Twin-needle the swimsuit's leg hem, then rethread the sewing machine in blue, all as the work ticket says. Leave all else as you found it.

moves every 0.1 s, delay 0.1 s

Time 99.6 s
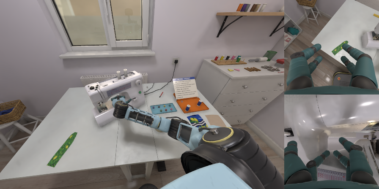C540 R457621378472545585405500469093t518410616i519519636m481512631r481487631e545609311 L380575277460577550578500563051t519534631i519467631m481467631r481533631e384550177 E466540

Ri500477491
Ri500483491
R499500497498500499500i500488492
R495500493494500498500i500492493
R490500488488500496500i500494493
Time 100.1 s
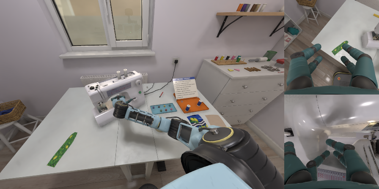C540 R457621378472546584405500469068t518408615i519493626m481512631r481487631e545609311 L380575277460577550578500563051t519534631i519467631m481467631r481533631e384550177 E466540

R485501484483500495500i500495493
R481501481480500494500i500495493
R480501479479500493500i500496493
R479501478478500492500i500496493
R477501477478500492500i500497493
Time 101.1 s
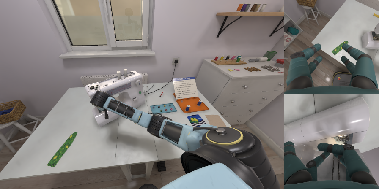C540 R439624363482582554405500469056t518408615i519480604m481512631r481488631e519601311 L380575277460577550578500563051t519534631i519467631m481467631r481533631e384550177 E466540

R480515497i500499492
R491521502i500499492
R497522504i500500492
R500519504i500500492
R501515502i500501492
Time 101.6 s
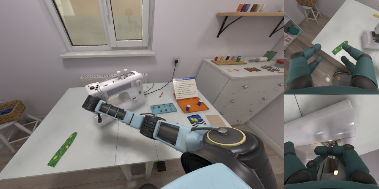C540 R430630362483582554405500470054t518408615i519478592m481512631r481488631e512599309 L381575277460577550578500563051t519534631i519467631m481467631r481533631e384550177 E466540

R501511501
hold
Ri500500499
hold
hold
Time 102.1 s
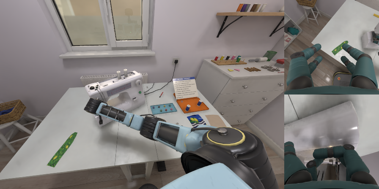C540 R430635362482582554405500469055t518408615i519479584m481512631r481488631e512600308 L380575277460577550578500563051t519534631i519467631m481467631r481533631e384550177 E466540

R502504500
R502509500
R502513500r500500499
R501513499
R501512498r500497501
Rm500502501r500496503
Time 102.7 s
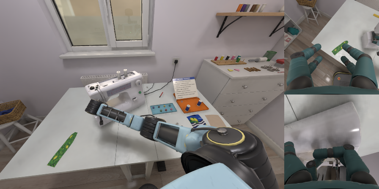C540 R429637363482582555405500469055t518408615i519479584m481511630r481489630e511600308 L380575277460576550578500563051t519534631i519467631m481467631r481533631e384550177 E466540

Rm500504502r500495504
Rm500506502
Rm500507503r500495504
R502511499m500508503r500494504
Rm500487494r500513495
Rm500486494r500514495
hold
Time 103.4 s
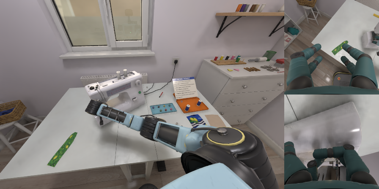C540 R429637364482581555405500469055t518408615i519479584m481510630r481492630e511600308 L380575277460577550578500563051t519534631i519467631m481467631r481533631e383550178 E466540

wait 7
R501508498
R501506498
R501503499
R501500499m500487494
R501497499
R501494499r500512495
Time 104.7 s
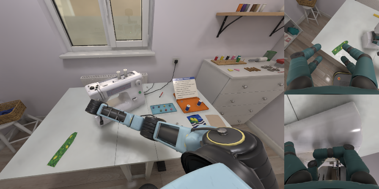C540 R430637363482582554405500469055t518408615i519479584m481510630r481492630e512600308 L380575277460577550578500563051t519534631i519467631m481467631r481533631e384550177 E466540

R501491499
R501489499
R502490499r500513494
R502493499
R501496500
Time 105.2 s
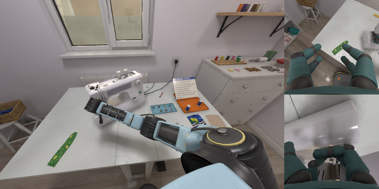C540 R430633363482582554405500469055t518408615i519479584m481510630r481492630e512599309 L380575277460577550578500563051t519534631i519467631m481467631r481533631e384550177 E466540

hold
hold
hold
R502495498
R502489496
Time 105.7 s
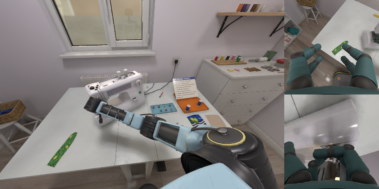C540 R430633363482582554405500469055t518408615i519479584m481510630r481492630e512599308 L380575277460577550578500563051t519534631i519467631m481467631r481533631e384550177 E466540

R503481493
R506475493
R520477498
R537483505
R552490511
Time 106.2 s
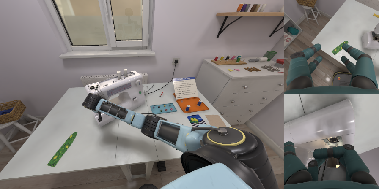C540 R435624361482582554405500469055t518408615i519479584m481510630r481492630e516600310 L381575277460577550578500563051t519534631i519467631m481467631r481533631e384550177 E466540

R560494514
R566496513499501500500
R569497510499502499500
R571498509
R572498508499503499500
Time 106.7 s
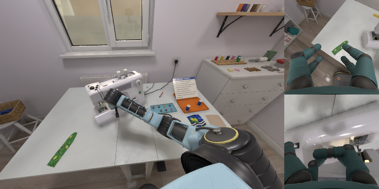C540 R461622366483583554405499470055t518408615i519479584m481510630r481492630e537607313 L380575277460577550578500563051t519534631i519467631m481467631r481533631e384550177 E466540

R573498508
R573498507499503499500
R573498508499503499500e557500489
R573499508499503499500
R572500509499504499500
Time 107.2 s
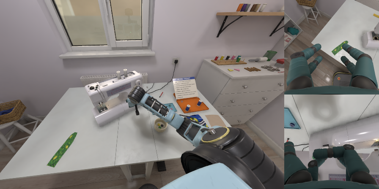C540 R488622369484583553404499473055t518408615i519479584m481510630r481492630e557608311 L380575277460577550578500563051t519534631i519467631m481467631r481533631e384550177 E466540

R572501510499504499500
R572502511499506499500
R571503512500506499500e546489477
R571505514500508499500e539491475
R570506515500509499500e532493474
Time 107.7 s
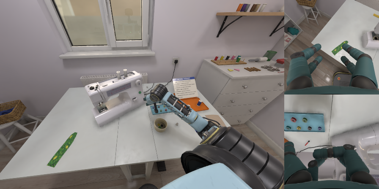C540 R520623374488584553402499480055t518408615i519479584m481510630r481492630e583604300 L380575277460577550578500563051t519534631i519467631m481467631r481533631e384550177 E466540

R570507516500510499500e527494475
R569508517500510499500e521496476
R570509517500510499500
R570509517500510499500
R570509517499510499500
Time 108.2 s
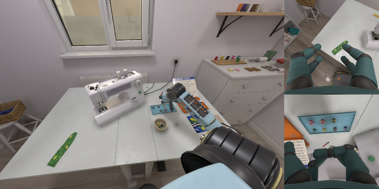C540 R548626381496584554400499493055t518408615i519479584m481510630r481492630e591602290 L380575277460577550578500563051t519534631i519467631m481467631r481533631e384550177 E466540

R570509517500510500500
R570509517500510500500
R570509516500510499500
R570509516500510499500
R570509516500510499500
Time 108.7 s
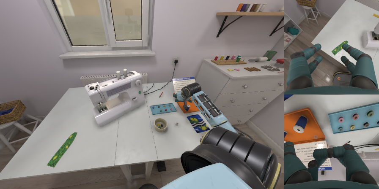C540 R574629387502585553400499505055t518408615i519479584m481510630r481492630e594601286 L380575277460577550578500563051t519534631i519467631m481467631r481533631e383550177 E466540

R570510516500510499500
R567511516500510499500
R558519513500509499500
R545528510500507500500
R528535505
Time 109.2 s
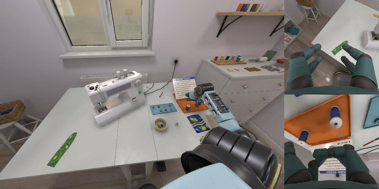C540 R601635393509585552402499518055t518408615i519479584m481510630r481492630e596598289 L380575277460577550578500563051t519534631i519467631m481467631r481533631e383550177 E466540

R514539502
R505537500
R501532499500501499500
R500523498
R500515498
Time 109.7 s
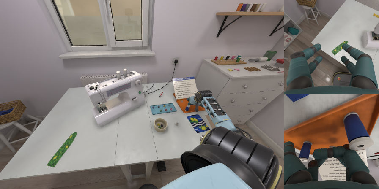C540 R606650395510585552402499520055t518408615i519479584m481510630r481492630e593600290 L380575277460577550578500563051t519534631i519467631m481467631r481533631e383550177 E466540

hold
hold
R500500499
hold
hold
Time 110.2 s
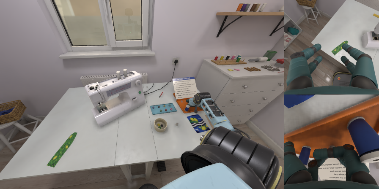C540 R606652395511585552402500520055t518408615i519479584m481510630r481492630e592601290 L380575277460577550578500563051t519534631i519467631m481467631r481533631e383550177 E466540

hold
hold
R499499499
hold
hold
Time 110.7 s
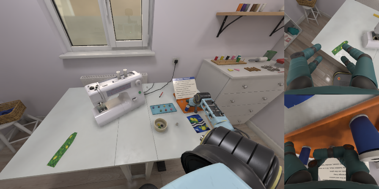C540 R606652395511585552402500520055t518408615i519479584m481510630r481492630e592601290 L380575277460577550578500563051t519534631i519467631m481467631r481533631e383550177 E466540

hold
Rm500504500r500495500
Rm500506500r500488500
Rm500509500r500490498
Rm500504501r500493500
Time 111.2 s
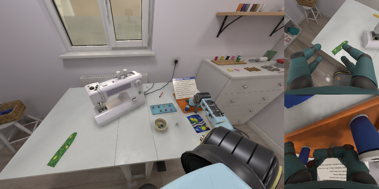C540 R606653395511585552402500520055t518408615i519479584m481515630r481484630e592601290 L380575277460577550578500563051t519534631i519467631m481467631r481533631e383550177 E466540

Rm500500501r500500501
Rm500497501r500503502
hold
hold
hold
R500488499
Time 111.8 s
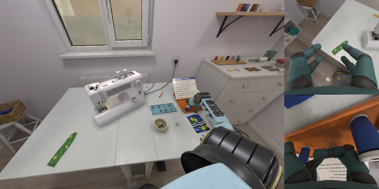C540 R606652395511585552402500520055t518408615i519479584m481514631r481486631e592601290 L380575277460577550578500563051t519534631i519467631m481467631r481533631e383550177 E466540

R500477499
R500468499
R500468498
R500477499
hold
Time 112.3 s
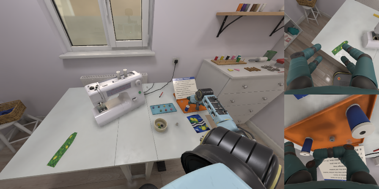C540 R606642394511585552402500521055t518408615i519479584m481514631r481486631e595599290 L380575277460577550578500563051t519534631i519467631m481467631r481533631e383550177 E466540

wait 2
R500499499
hold
R498493499501503502500t500528515i500535542m500515500r500485500
R495483499503509506500t500538516i500550547
R490470500505517511500
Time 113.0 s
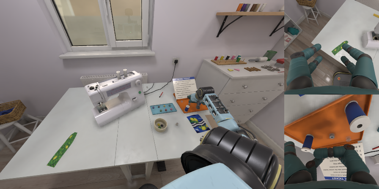C540 R606641395511585552402499521051t518414620i519482595m481516631r481483632e595599290 L380575277460577550578500563051t519534631i519467631m481467631r481533631e383550177 E466540

R486458500507524516500t500519503
R479451501508529519500t500514500i500513503e488510506
R470449501509530522500t500512500
R460452502508528522500t500512500
R451458501507524522500t500513500
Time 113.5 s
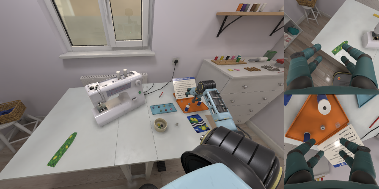C540 R597623395510581557420473553056t518456631i519528631m481528631r481471632e590603292 L380575277460577550578500563051t519534631i519467631m481467631r481533631e383550177 E466540

R445464501506520522500t500512500
R441468501506518522500t500504500i500493499m500493498r500508498
R439471501505516522500t500514497i500475492m500475492r500526492
R439471502505516521500t500505500i500494499m500495499r500506499
R439472501505515521500t500501501i500508502m500509502r500491502
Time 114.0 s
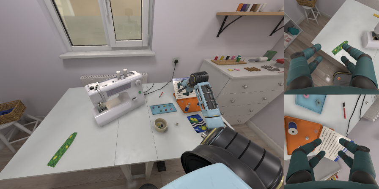C540 R576609396503578562447449568035t518470630i519521630m481520629r481480630e583605297 L380575277460577550578500563051t519534631i519467631m481467631r481533631e383550177 E466540

R439472501505516521500r500485503
R439472501505516521500i500510502
R439471501506516521500
R439472501506515521500
R439472501505515521500
